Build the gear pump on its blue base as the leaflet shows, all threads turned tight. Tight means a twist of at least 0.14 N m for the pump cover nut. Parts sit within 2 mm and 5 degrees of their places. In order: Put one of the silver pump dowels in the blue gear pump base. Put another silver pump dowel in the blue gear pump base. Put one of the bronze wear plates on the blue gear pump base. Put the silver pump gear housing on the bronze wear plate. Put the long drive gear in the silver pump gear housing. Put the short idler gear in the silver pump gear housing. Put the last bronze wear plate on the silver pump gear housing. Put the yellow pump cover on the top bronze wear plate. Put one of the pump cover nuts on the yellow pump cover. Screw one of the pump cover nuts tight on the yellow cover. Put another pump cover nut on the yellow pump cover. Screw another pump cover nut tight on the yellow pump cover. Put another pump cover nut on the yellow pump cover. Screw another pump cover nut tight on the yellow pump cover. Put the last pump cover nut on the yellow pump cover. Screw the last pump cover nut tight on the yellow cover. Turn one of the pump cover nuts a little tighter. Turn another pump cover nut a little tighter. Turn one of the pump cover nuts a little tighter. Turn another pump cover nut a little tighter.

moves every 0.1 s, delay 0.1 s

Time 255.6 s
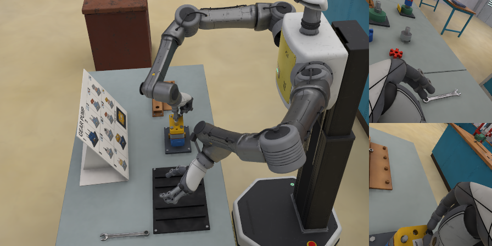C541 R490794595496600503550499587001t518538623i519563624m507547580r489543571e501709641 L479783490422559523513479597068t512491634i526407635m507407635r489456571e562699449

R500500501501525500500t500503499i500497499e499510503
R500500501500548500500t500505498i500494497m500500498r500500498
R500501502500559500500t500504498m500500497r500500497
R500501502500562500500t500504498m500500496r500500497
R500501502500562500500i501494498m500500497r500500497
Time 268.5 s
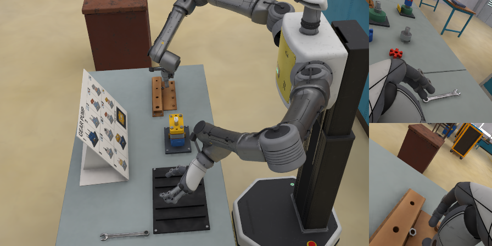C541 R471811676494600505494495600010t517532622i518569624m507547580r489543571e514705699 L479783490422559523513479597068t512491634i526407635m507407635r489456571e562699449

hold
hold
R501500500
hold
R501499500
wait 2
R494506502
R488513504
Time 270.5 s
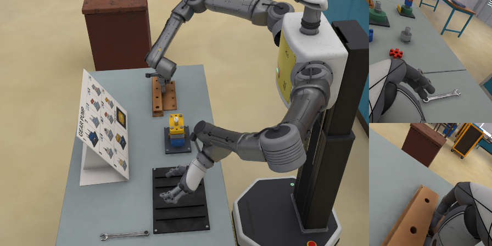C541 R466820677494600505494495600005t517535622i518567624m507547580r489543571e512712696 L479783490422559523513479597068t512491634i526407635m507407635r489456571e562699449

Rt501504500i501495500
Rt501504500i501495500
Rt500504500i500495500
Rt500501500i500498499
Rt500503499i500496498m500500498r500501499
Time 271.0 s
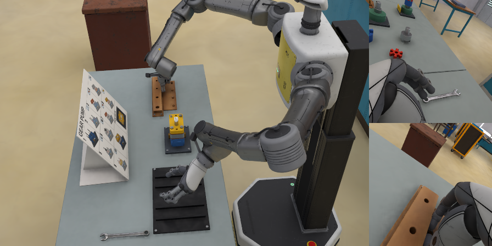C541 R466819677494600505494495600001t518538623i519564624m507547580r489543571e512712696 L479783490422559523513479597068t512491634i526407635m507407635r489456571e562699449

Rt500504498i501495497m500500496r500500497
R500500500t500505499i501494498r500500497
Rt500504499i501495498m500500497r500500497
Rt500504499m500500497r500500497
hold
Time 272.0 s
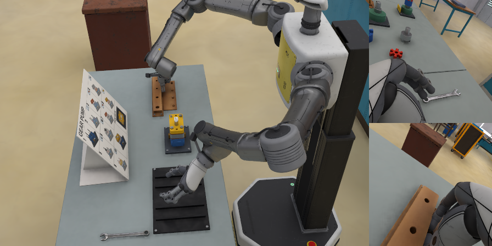C541 R466819677494600505494495600000t518539622i519563624m507548571r489545563e512712696 L479783490422559523513479597068t512491634i526407635m507407635r489456571e562699449

R500498500
hold
R500497500
R500497500
R500497500
hold
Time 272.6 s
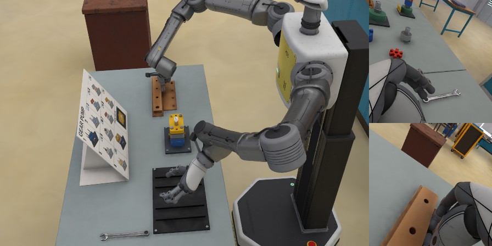C541 R466819677494600505494495600000t518539622i519562623m507548570r489545563e512712696 L479783490422559523513479597068t512491634i526407635m507407635r489456571e562699449

R500496500t500504499
R500494500
R500491500t500505498
R500489501
R500492501
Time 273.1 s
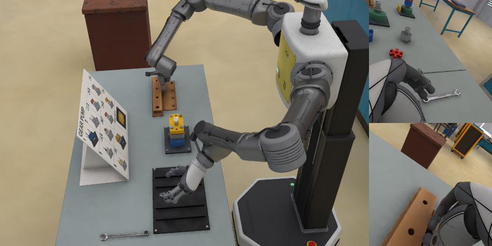C541 R466816677494600504494495600000t518539622i519562623m507548570r489545563e512710697 L479783490422559523513479597068t512491634i526407635m507407635r489456571e562699449

Rt500504498i501496499
R501499501t500503499i500497499m500500501
Rt500503499m500500502r500500501
Rt499503499
Rt500503499m500500502r500499502
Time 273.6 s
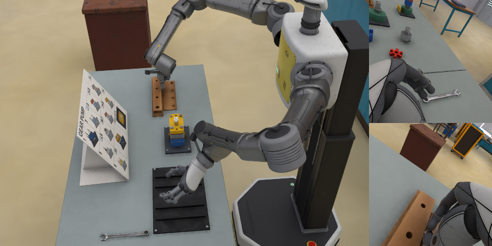C541 R466815677494600505494495600000t518540622i519563624m507548572r489545564e512709697 L479783490422559523513479597068t512491634i526407635m507407635r489456571e562699449

R501493500
R501483499
R503475490500502500500
R507474474501504501500
R510477459501506502500
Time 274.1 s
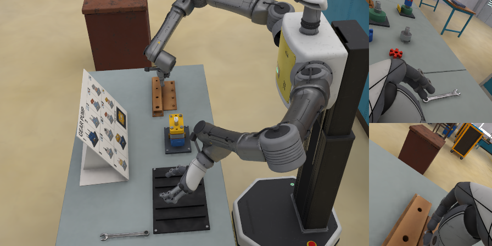C541 R467807673494600505496495600000t518540622i519563624m507548573r489544565e512705696 L479783490422559523513479597068t512491634i526407635m507407635r489456571e562699449

R511480450501508502500
R511482448501508501500
R511483448500508501500t500503499
R512484449500508502500t500504499i501496499r500501499
R512483449500508502500t500504498i501495498m500500499e490498460
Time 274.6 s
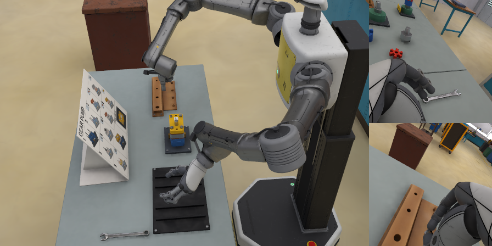C541 R471798646491599507511494599000t518540622i519563624m507548573r489545565e505704679 L479783490422559523513479597068t512491634i526407635m507407635r489456571e562699449

R512483450500508502500t500504499m500500498r500501498
R511483449500508502500t500504499
R512484449500508502500t500504499e495494451
R512484450500508502500t500505498e498490449
R511484450500508502500t500505498e502486449
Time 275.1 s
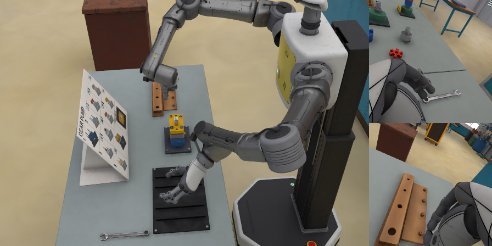C541 R475790622488599510524493597000t518540622i519562624m507548571r489546563e501700656 L479783490422559523513479597068t512491634i526407635m507407635r489456571e562699449

R511487452499507502500t500505498e503494452
R511491454499507502500t500505498e504500456
R511497457499507502500t500505498e506502456
R508504467499505502500t500505498e506504462
R505512482t500505499
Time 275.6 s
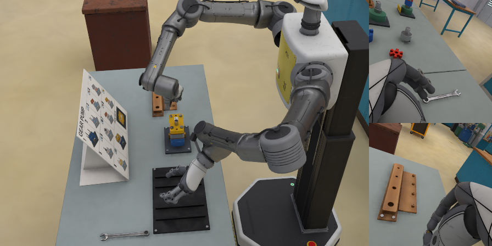C541 R479786597486598512537494593000t518540622i519562624m507548571r489546563e503698633 L479783490422559523513479597068t512491634i526407635m507407635r489456571e562699449

R502513494499501500500t500505499
R501508501t499504498
Rt499503498i500497498m500500501r500500501
Rt499503499r500499501
Rt499503499m500500502
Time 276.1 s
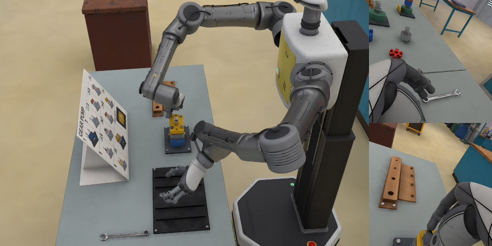C541 R479790594486598511538495592000t518539622i519562624m507547571r489546564e503701631 L479783490422559523513479597068t512491634i526407635m507407635r489456571e562699449

Rt499503499r500499501
Rt499504499
R501499502t499504499
Rt499503499
R501499502t499503498
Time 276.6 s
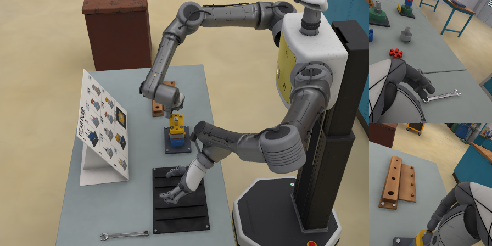C541 R480790594486598511538495592000t518540623i519563624m507547573r489544565e503701632 L479783490422559523513479597068t512491634i526407635m507407635r489456571e562699449

Rt499503498
Rt499503499
Rt499503499
R501501501t499503499
R501504501t499503499i501497499
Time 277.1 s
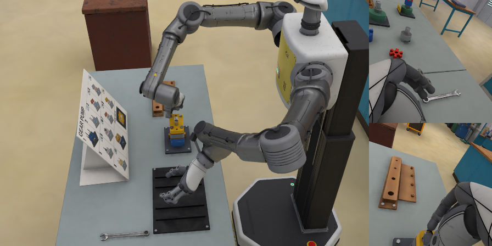C541 R479790594486598511538495592000t518540622i519563624m507547573r489544565e503701632 L479783490422559523513479597068t512491634i526407635m507407635r489456571e562699449

R501505501t499503499
R501504501t499503499
R501503501t499503499
R501503501t499503499
Rt499503499i500497499
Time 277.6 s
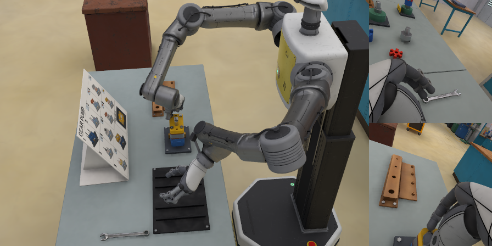C541 R479792594486598511538495592000t518540622i519563624m507548573r489544565e503703631 L479783490422559523513479597068t512491634i526407635m507407635r489456571e562699449

Rt499503499
Rt499503499
Rt499503499
Rt499504499i500496499
R501499501t499504499
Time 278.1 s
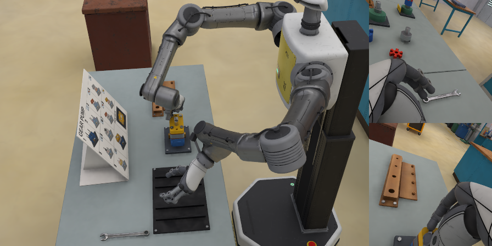C541 R479793594486598511538495592000t518540622i519563624m507548573r489544565e503703631 L479783490422559523513479597068t512491634i526407635m507407635r489456571e562699449

R501498501t499505498i501495498m500500499r500501499
R501496501t499505499m500500498
R501495502t499503499i501496498m500500499
R501495502t499503499
R501495501t499503498m500500501r500500501
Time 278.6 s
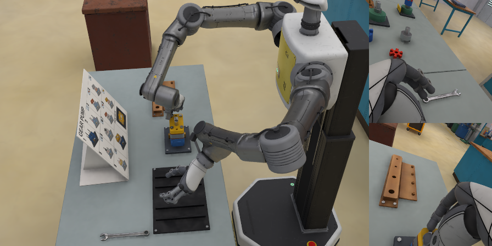C541 R479791594486598511538495592000t518540623i519562624m507547572r489545564e503702632 L479783490422559523513479597068t512491634i526407635m507407635r489456571e562699449

R501494501t499503499i500497499
R501493501t499503499m500500501
R502493501t499504499m500500501r500499501
R502493501t499503499
R501495502t499503498
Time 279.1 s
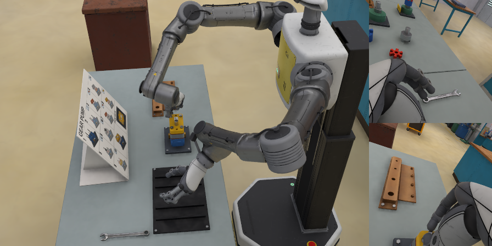C541 R480788594486598511538495592000t518540622i519563624m507547573r489544565e503700632 L479783490422559523513479597068t512491634i526407635m507407635r489456571e562699449

Rt499503498
Rt499503498
R501499501t499503499
R501498502t499503499
R500494508500499499500t499503499
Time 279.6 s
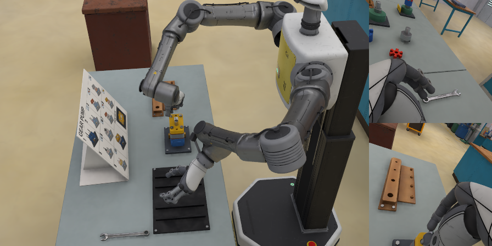C541 R480788594486598511538495592000t518540622i519563624m507547573r489544565e503700632 L479783490422559523513479597068t512491634i526407635m507407635r489456571e562699449

R498491517500498496500t499503499
R495495531500496493500t499503499i501496498
R493502542499495491500t499503499
R492510546499494490500t499503499
R493516545499494490500t499503499
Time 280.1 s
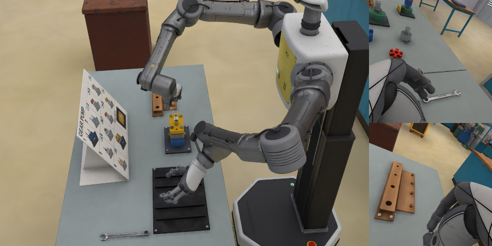C541 R477788610497600509530492595000t518539622i519562624m507547573r489544565e502698646 L479783490422559523513479597068t512491634i526407635m507407635r489456571e562699449

R493521543499494490500t499504499
R493522542498495490500t499504499i501496498m500500499r500501499
R493523542498495491500t499504499
R494523542498495491500t499503499
R493523542498495491500t499503499i500497499m500500501
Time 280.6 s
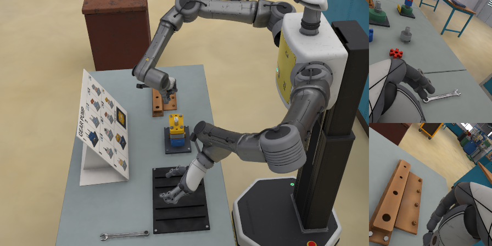C541 R475800631514599506519492598000t518539622i520562624m507547572r489545565e501705662 L479783490422559523513479597068t512491634i526407635m507407635r489456571e562699449

R493524541498495491500t499503499e501515520
R494525539498495492500t499503499r500499501e501516517
R495525534498495493500t499503499e502517516
R497523523498497496500t499503499e501517509
R500521511t499504498i500496498
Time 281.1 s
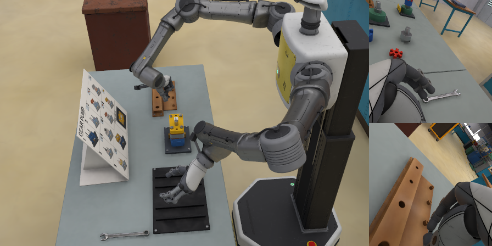C541 R473812649528596503510494599000t518539622i519562624m507547573r489544565e502713671 L479783490422559523513479597068t512491634i526407635m507407635r489456571e562699449

R501515503t499505498r500501499
R501510500t499504499m500500499
R500507500t499504499
R501506501t499504499m499500500
Rt499504499m500500501r500499501
